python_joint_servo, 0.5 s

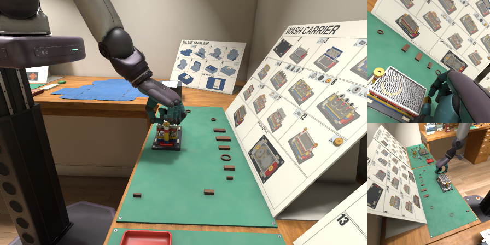R joints 35 54 25 114 -2 -17 -34, 525 -51 950, 0 0 -100, 99 17 0, 7, tips 20 32 105, 18 63 107, 6 44 72, -10 40 64, -22 40 58. Torso joints 855. Base. Camera 690 -547 1186, -21 89 -39, 97 24 3
arm.servo_j([0.613, 0.944, 0.435, 1.990, -0.027, -0.299, -0.589])
arm.gripper.move(0.007)
arm.move_thumb(0.020, 0.032, 0.105)
arm.move_index(0.018, 0.063, 0.107)
arm.move_middle(0.006, 0.044, 0.072)
arm.move_ring(-0.010, 0.040, 0.064)
arm.move_little(-0.022, 0.040, 0.058)
torso.move(0.855)
base.move(0.000, 0.000, 0.000)

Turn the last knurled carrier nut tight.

arm.servo_j([0.612, 0.944, 0.434, 1.990, -0.026, -0.300, -0.589])
arm.gripper.move(0.002)
arm.move_thumb(0.007, 0.035, 0.105)
arm.move_index(0.028, 0.058, 0.107)
arm.move_little(-0.021, 0.040, 0.058)
